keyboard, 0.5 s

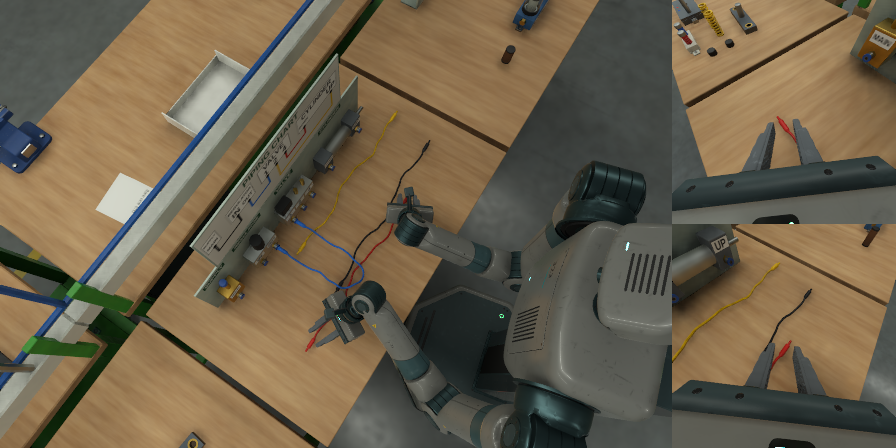R 164 1395 522, 7 78 63, 99 0 -11, 34. L -111 1395 108, -56 78 -29, -47 0 88, 34. Base. Camera 1467, -4 95 30, 100 4 0

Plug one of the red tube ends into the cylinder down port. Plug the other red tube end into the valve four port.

R> d1 f7 w1 e1 L> a1 f7 s2 q1
